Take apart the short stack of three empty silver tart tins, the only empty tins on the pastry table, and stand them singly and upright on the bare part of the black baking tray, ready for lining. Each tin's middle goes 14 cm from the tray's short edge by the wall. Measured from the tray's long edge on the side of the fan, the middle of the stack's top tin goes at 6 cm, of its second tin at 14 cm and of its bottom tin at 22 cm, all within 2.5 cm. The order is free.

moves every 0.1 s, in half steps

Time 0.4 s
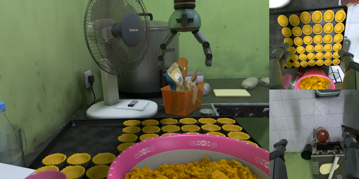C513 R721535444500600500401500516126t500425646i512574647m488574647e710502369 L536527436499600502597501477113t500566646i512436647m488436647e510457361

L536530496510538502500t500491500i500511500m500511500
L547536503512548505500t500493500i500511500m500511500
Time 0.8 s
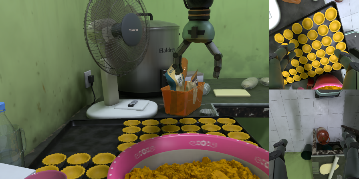C513 R721535443500600500401500516126t500425646i512574647m488574647e710502369 L546535438498599512583509444092t500557646i512448647m488448647e516472358

L564526525524558514500t500494500i500504500m500504500
L562518532525556518500t500501500
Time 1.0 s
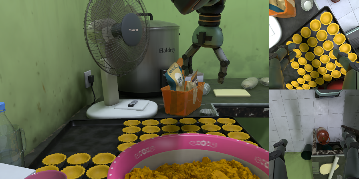C513 R721535443500600500401500516126t500425646i512574647m488574647e710502369 L552538442496598522569519430088t500554646i512449647m488449647e522482356

L559512540525556521500t500493501i500511500m500511500
L551506546523554528500t500497500i500501500m500501500
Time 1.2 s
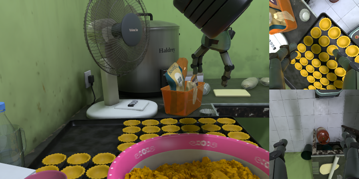C513 R721535443500600500401500516126t500425646i512574647m488574647e710502369 L558539447493595531551530420082t500553647i512454647m488454647e530492355

L546504553522554534500t500495500i500503500m500503500
L538506556518550537500t500500499i500496500m500496500
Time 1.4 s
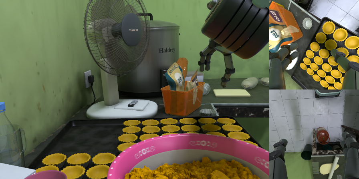C513 R721535443500600500401500516126t500425646i512574647m488574647e710502369 L562539453489591540531542414080t500550646i512453647m488453647e541501355

L530508558512548540500
R500498497 L522514562507548543500
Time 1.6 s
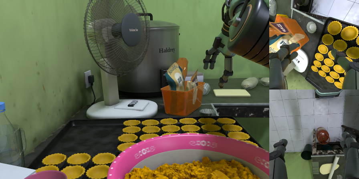C513 R721535443500600500401500516126t500425646i512574647m488574647e710502369 L565540458485588544514547413081t500551646i512452647m488452647e553507357

L518522563501548546500
L514530561495546545500
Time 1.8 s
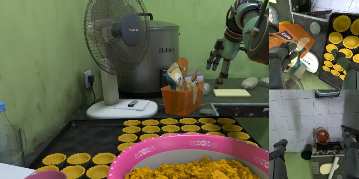C513 R721535443500600500401500516126t500425646i512574647m488574647e710502369 L567543467477584549485546413083t500551646i512451647m488451647e563510361

L511538561490546544500
L507544559486546543500
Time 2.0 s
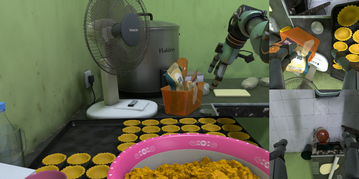C513 R721535443500600500401500516126t500425646i512574647m488574647e710502369 L568548474472582549464538415083t500551646i512451647m488451647e570511365

L506550557482546541500
L501550548482542535500
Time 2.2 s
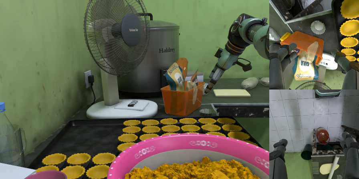C513 R721535443500600500401500516126t500425646i512574647m488574647e710502369 L568552478469582549450530418083t500551646i512451647m488451647e576510371

L498546538486538530500
L496536527489528522500
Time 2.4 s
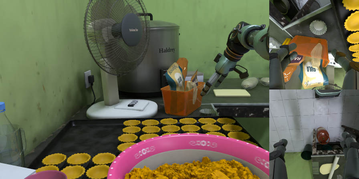C513 R721535444500600500401500516126t500425646i512574647m488574647e710502369 L568558484466581548434516427083t500551646i512451647m488451647e578509375

L495526517491518515500
L496514508494512508500
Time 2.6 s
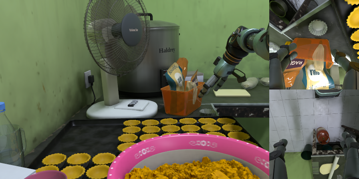C513 R721535443500600500401500516126t500425646i512574647m488574647e710502369 L567561486465581548429511430083t500551646i512451647m488451647e580508378

hold
hold
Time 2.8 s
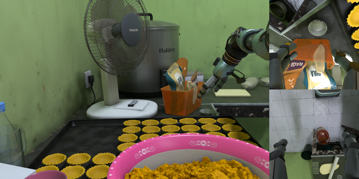C513 R721535443500600500401500516126t500425646i512574647m488574647e710502369 L567561486465581548428510431083t500551646i512451647m488451647e580507379

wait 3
L499496496
hold
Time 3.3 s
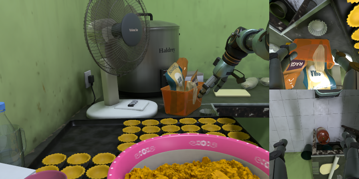C513 R721535443500600500401500516126t500425646i512574647m488574647e710502369 L567561486466581548428510431083t500551646i512451647m488451647e579507378

hold
hold
R500504497 L499502498
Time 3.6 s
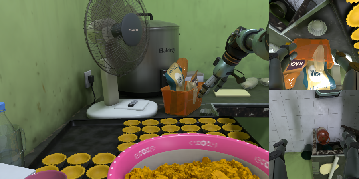C513 R721535443500600500401500516126t500425646i512574647m488574647e710502369 L567561485466581548428510431083t500551646i512451647m488451647e579507378

R500518497e501516502 L499518498e501516504
R500534497e501534502 L500534497e503534503
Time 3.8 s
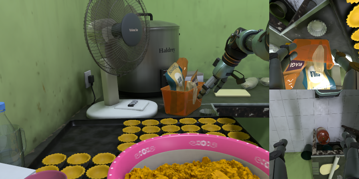C513 R721537443500600500401500516126t500425646i512574647m488574647e710503369 L567563485466581548428510431083t500551646i512451647m488451647e579508378

R500546497e501544502 L500546497e503544503
R500546500e501542502 L502546499e503542503
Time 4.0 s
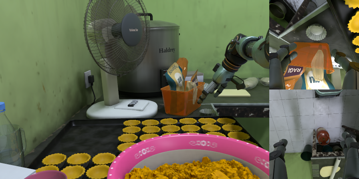C513 R721542443500600500401500516126t500425646i512574647m488574647e710508369 L567568485465581548428510431083t500551646i512451647m488451647e579513378

R500540500e500540503 L502538499e503540503
R500524497e501534504 L500524497e500536503
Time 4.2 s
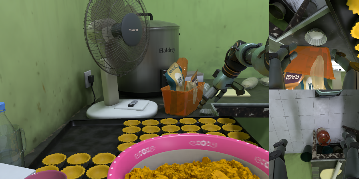C513 R721546444500600500401500516126t500425646i512574647m488574647e710513369 L567573486466581548428510431083t500551646i512451647m488451647e579518378

hold
hold
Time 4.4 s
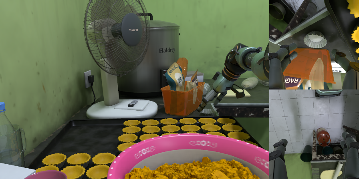C513 R721548443500600500401500516126t500425646i512574647m488574647e710515369 L567574485465581548428510431083t500551646i512451647m488451647e579521378

hold
hold
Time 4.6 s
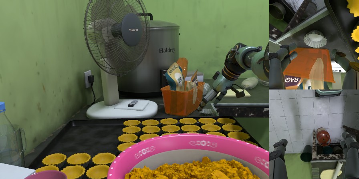C513 R721547443500600500401500516126t500425646i512574647m488574647e710515369 L567574485465581548428510431083t500551646i512451647m488451647e579520378

hold
L500506500t500494500i500504500m500504500
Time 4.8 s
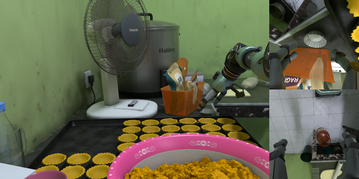C513 R721548443500600500401500516126t500425646i512574647m488574647e710515369 L567574485465581548428510431083t500551646i512451647m488451647e579520378

L500514503
L500522503i500504500m500504500
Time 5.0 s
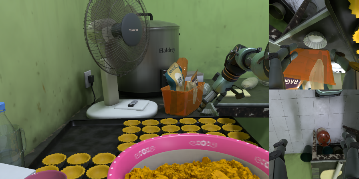C513 R722548443500600500401500516126t500425646i512574647m488574647e710515369 L567576486466581548428510431077t500547646i512453647m488453647e579520379

L498528501i500504500m500504500
L499524498i500504500m500504500
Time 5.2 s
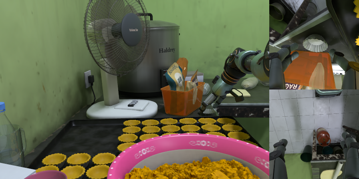C513 R722548443500600500401500516126t500425646i512574647m488574647e710515369 L567579486465581548428510431073t500545646i512455647m488455647e580520380

L500516497t500499500
Lt500496500i500505500m500505500
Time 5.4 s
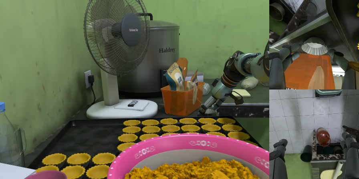C513 R722548443500600500401500516126t500425646i512574647m488574647e710515369 L567580486465581548428510431071t500545646i512457647m488457647e580519380

Lt500497500i500501500m500501500
L500498500t500493499i500506499m500506499
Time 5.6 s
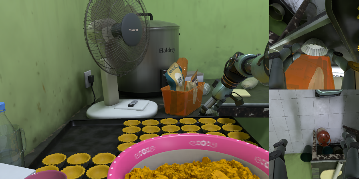C513 R722548443500600500401500516126t500425646i512574647m488574647e710515369 L567581486465581548428510431066t500543646i512459647m488459647e580519380

Lt500500499i500499500m500499500
Lt500501500
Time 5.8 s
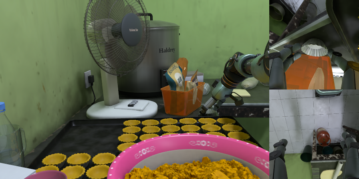C513 R722548443500600500401500516126t500425646i512574647m488574647e710515369 L567581486466581548428510431063t500540645i512461647m488461647e580519380

Lt500496500i500504500m500504500
L500496497t500496501i500503500m500503500
Lt500496500
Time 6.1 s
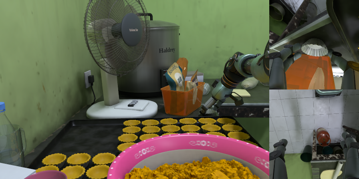C513 R721548443500600500401500516126t500425646i512574647m488574647e710515369 L567581486466581548428510431059t500539645i512462647m488462647e580519380

Lt500499500
Lt500497500i500503500m500503500
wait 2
Lt500497500i500503500m500502500
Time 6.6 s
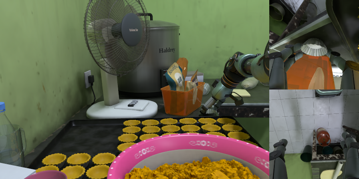C513 R721548443500600500401500516126t500425646i512574647m488574647e710515369 L567581486466581548428510431055t500536646i512463647m488466647e580519380

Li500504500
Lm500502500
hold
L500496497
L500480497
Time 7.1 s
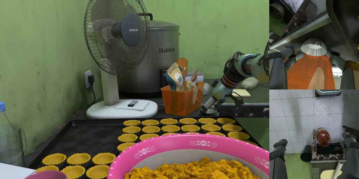C513 R721548443500600500401500516126t500425646i512574647m488574647e710515369 L567581486466581548428510431054t500536646i512463647m488467647e580519380

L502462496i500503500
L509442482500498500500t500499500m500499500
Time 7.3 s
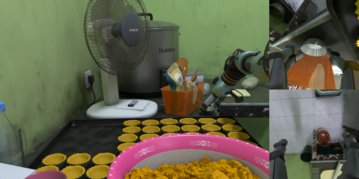C513 R721548443500600500401500516126t500425646i512574647m488574647e710515369 L567579486466581548428510431054t500536646i512463647m488467647e580520379

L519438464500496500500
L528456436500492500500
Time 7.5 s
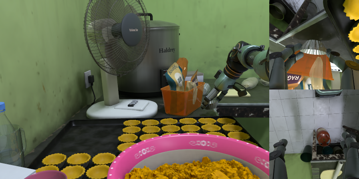C513 R721548443500600500401500516126t500425646i512574647m488574647e710515369 L568573484465581547429510430053t500536646i512464647m488467647e580521376

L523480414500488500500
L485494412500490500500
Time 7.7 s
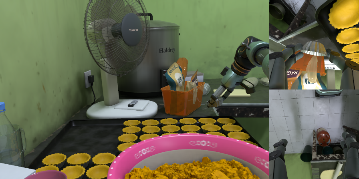C513 R722548443500600500401500516126t500425646i512574647m488574647e710515369 L572569474463581546432510427053t500536646i512465647m488466647e582524368

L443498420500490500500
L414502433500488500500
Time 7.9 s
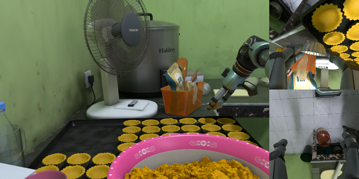C513 R722548443500600500401500516126t500425646i512574647m488574647e710515369 L568568468462581545434511426053t500536646i512465647m488466647e576525361

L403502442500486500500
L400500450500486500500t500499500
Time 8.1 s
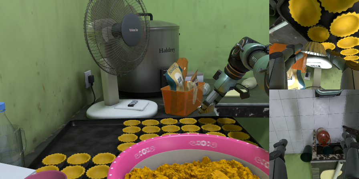C513 R722548443500600500401500516126t500425646i512574647m488574647e710515369 L559569461460581544437511423053t500536646i512465647m488466647e566524356

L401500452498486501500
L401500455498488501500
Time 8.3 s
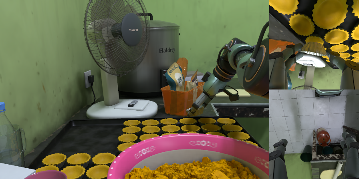C513 R721548443500600500401500516126t500425646i512574647m488574647e710515369 L546569455458581541442510419053t500536646i512465647m488466647e556521352

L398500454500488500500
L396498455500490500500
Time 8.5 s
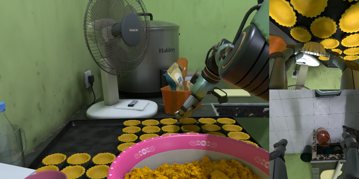C513 R722548443500600500401500516126t500425646i512574647m488574647e710515369 L535569450456581539446510417053t500535646i512465647m488466647e544516349

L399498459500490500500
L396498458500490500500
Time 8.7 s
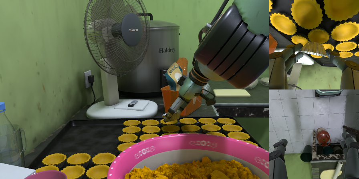C513 R721548443500600500401500516126t500425646i512574647m488574647e710515369 L524569446455581537449510415053t500535646i512465647m488466647e534509347

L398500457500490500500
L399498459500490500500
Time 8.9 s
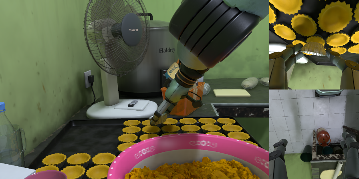C513 R721548443500600500401500516126t500425646i512574647m488574647e710515369 L513570441453581536452510413053t500535646i512465647m488466647e525500345

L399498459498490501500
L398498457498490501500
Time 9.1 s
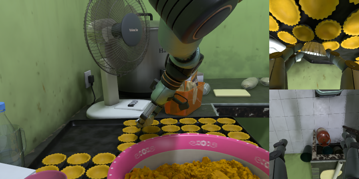C513 R721548443500600500401500516126t500425646i512574647m488574647e710515369 L502570437452581534455510411053t500535646i512465647m488466647e518491345

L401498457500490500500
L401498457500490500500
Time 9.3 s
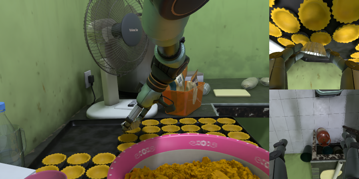C513 R721548443500600500401500516126t500425646i512574647m488574647e710515369 L491570433451581532458510410053t500535646i512465647m488466647e513482346

L398498457501490502500
L402504459501490502500
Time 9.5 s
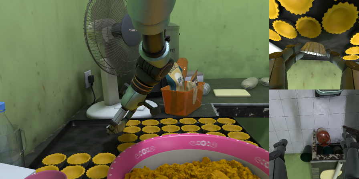C513 R721548443500600500401500516126t500425646i512574647m488574647e710515369 L482570429450581530461510409053t500535646i512465647m488466647e510475347

L409514461500490500500
L433530469
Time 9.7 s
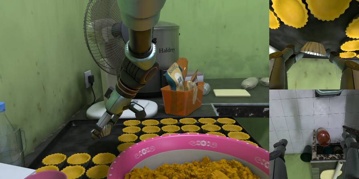C513 R721548443500600500401500516126t500425646i512574647m488574647e710515369 L472571425448581529464510407053t500535646i512465647m488466647e510474347

L464544481
L487540490
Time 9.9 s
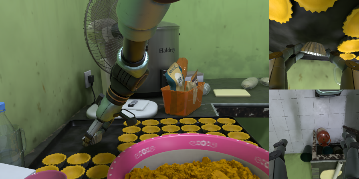C513 R721548443500600500401500516126t500425646i512574647m488574647e710515369 L465575423448581528466510407053t500535646i512465647m488466647e512480346

L499528496
hold
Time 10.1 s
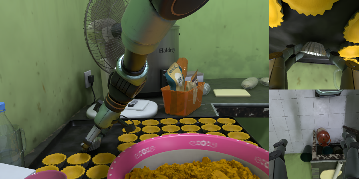C513 R721548443500600500401500516126t500425646i512574647m488574647e710515369 L464580422448581528466510407053t500535646i512465647m488466647e515485345

L504502499m500501500
Lm500500499
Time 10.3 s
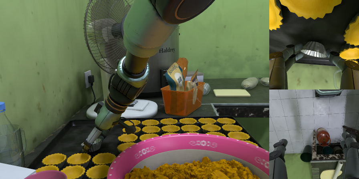C513 R721548443500600500401500516126t500425646i512574647m488574647e710515369 L464581422448581528466510407052t500535646i512466647m488466647e515486345

hold
hold
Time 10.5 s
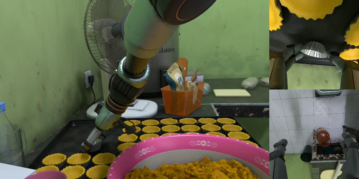C513 R721548443500600500401500516126t500425646i512574647m488574647e710515369 L464581422448581528466510407052t500535646i512466647m488466646e515486345

hold
Lm500500501
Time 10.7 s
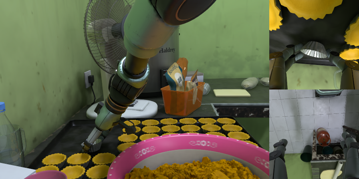C513 R721548443500600500401500516126t500425646i512574647m488574647e710515369 L464581422448581528466510407052t500535646i512466647m488466646e515486345

L503494497
hold
